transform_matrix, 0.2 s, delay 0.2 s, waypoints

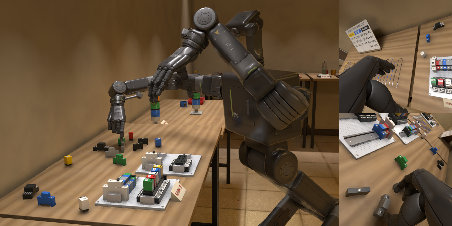R 462 -395 69, 0 0 -100, 33 94 0, 31, tips 15 15 124, 15 78 125, 6 44 74, -10 40 66, -21 39 60. L 486 231 338, 0 0 -100, -100 0 0, 96, tips 15 12 123, 21 -106 124, 4 -106 125, -13 -107 122, -28 -104 102. Base. Camera 901 1178 502, -39 -90 -20, -92 40 -3
right matrix: -0.944 0.331 0.000 0.462 0.331 0.944 0.001 -0.395 0.000 0.001 -1.000 0.069; gripper: 0.031; thumb: 0.015 0.015 0.124; index: 0.015 0.078 0.125; middle: 0.006 0.044 0.074; ring: -0.010 0.040 0.066; little: -0.021 0.039 0.060
left matrix: 0.001 -1.000 -0.001 0.486 -1.000 -0.001 -0.002 0.231 0.002 0.001 -1.000 0.338; gripper: 0.096; thumb: 0.015 0.012 0.123; index: 0.021 -0.106 0.124; middle: 0.004 -0.106 0.125; ring: -0.013 -0.107 0.122; little: -0.028 -0.104 0.102
base: 0.000 0.000 0.000

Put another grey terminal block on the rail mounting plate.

right matrix: -0.944 0.331 -0.001 0.461 0.331 0.944 0.001 -0.394 0.001 0.001 -1.000 0.045; gripper: 0.019; thumb: 0.015 0.023 0.124; index: 0.015 0.069 0.125
left matrix: 0.001 -1.000 -0.002 0.486 -1.000 -0.001 0.000 0.232 0.000 0.002 -1.000 0.337
